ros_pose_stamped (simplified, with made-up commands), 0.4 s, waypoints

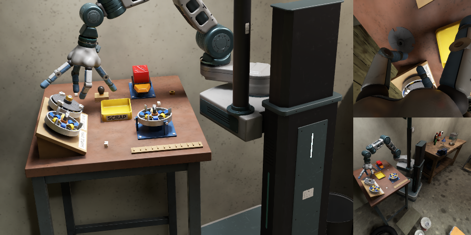R 290 577 84, 4 25 -97, -100 1 -4, 38, tips 0 -27 157, 124 0 138, 0 30 157, -124 0 138. Base. Camera -1363 1110 714, 81 -44 -40, -49 -87 -3
pose: {position: {x: 0.2898, y: 0.5772, z: 0.0837}, orientation: {x: -0.701, y: 0.702, z: 0.072, w: 0.103}}
gripper: {position: 0.0382}
thumb: {thumb_x: 0.0000, thumb_y: -0.0273, thumb_z: 0.1572}
index: {index_x: 0.1239, index_y: 0.0000, index_z: 0.1382}
middle: {middle_x: 0.0000, middle_y: 0.0298, middle_z: 0.1574}
ring: {ring_x: -0.1239, ring_y: 0.0000, ring_z: 0.1381}
base: {forward: 0.0000, left: 0.0000, turn_left: 0.000}

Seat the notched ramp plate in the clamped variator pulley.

pose: {position: {x: 0.3323, y: 0.6019, z: 0.0729}, orientation: {x: -0.658, y: 0.753, z: 0.005, w: 0.011}}
gripper: {position: 0.0092}
thumb: {thumb_x: 0.0000, thumb_y: -0.0192, thumb_z: 0.1543}
index: {index_x: 0.1219, index_y: 0.0000, index_z: 0.1400}
middle: {middle_x: 0.0000, middle_y: 0.0161, middle_z: 0.1526}
ring: {ring_x: -0.1216, ring_y: 0.0000, ring_z: 0.1403}
base: {forward: 0.0001, left: 0.0000, turn_left: 0.000}
